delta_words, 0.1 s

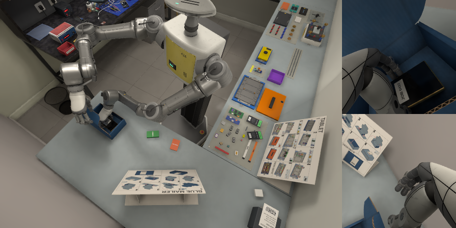R -416 760 413, 0 100 -1, 7 -1 -100, 51, tips 13 17 134, 25 85 135, 7 84 135, -11 85 131. L -458 1071 530, 0 100 -2, 57 2 82, 67, tips 11 -6 134, 26 -89 135, 7 -90 135, -11 -47 60. Base. Camera 1092, 0 87 49, 100 0 0

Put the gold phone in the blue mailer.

R right 0 tipaway 0 open 1t500500500i500500500m500500500r500499500 L down 2 tipaway 0 close 15t502483499i499508500m500507499r500501500 B500500500
